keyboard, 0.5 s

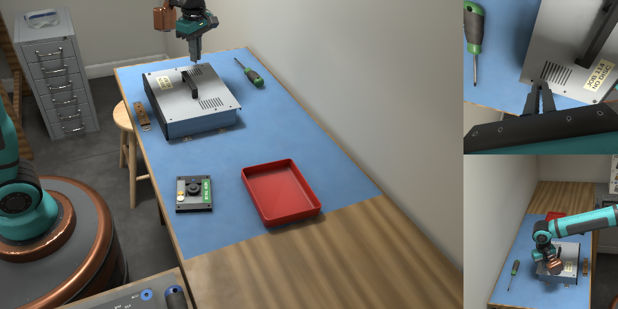R -96 541 1039, 0 100 -1, -57 0 -82, 8. Camera 633, 2 67 74, 100 -3 0

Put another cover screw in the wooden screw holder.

> a63 s50 e56 x7
